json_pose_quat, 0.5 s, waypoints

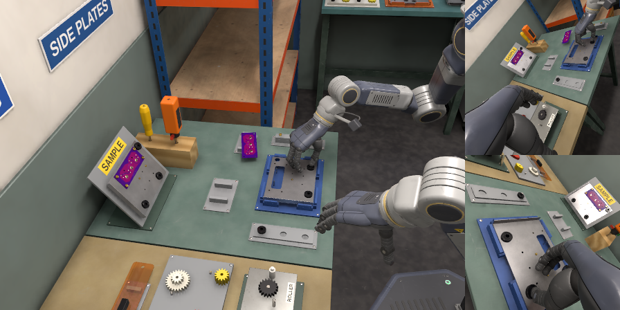R 473 -231 40, 0 -1 -100, 95 31 0, 27, tips 14 25 124, 24 67 125, 6 68 125, -10 40 65, -22 40 57. L 478 222 253, 0 0 -100, -62 78 -1, 96, tips 15 12 123, 21 -106 124, 4 -106 125, -13 -107 122, -28 -104 102. Base. Camera 702 708 864, -2 -78 -63, -100 7 -6
{"right": {"position": [0.473, -0.231, 0.040], "rotation": [0.004, 0.586, 0.811, -0.001], "gripper": 0.027, "thumb": [0.014, 0.025, 0.124], "index": [0.024, 0.067, 0.125], "middle": [0.006, 0.068, 0.125], "ring": [-0.010, 0.040, 0.065], "little": [-0.022, 0.040, 0.057]}, "left": {"position": [0.478, 0.222, 0.253], "rotation": [0.001, -0.330, 0.944, -0.002], "gripper": 0.096, "thumb": [0.015, 0.012, 0.123], "index": [0.021, -0.106, 0.124], "middle": [0.004, -0.106, 0.125], "ring": [-0.013, -0.107, 0.122], "little": [-0.028, -0.104, 0.102]}, "base": [0.000, 0.000, 0.000]}

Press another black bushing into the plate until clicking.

{"right": {"position": [0.472, -0.231, 0.020], "rotation": [0.002, 0.585, 0.811, 0.000], "gripper": 0.025, "thumb": [0.016, 0.027, 0.125], "middle": [0.006, 0.067, 0.125], "ring": [-0.010, 0.040, 0.066], "little": [-0.021, 0.039, 0.059]}, "left": {"position": [0.479, 0.221, 0.253], "rotation": [0.000, -0.330, 0.944, -0.001]}}
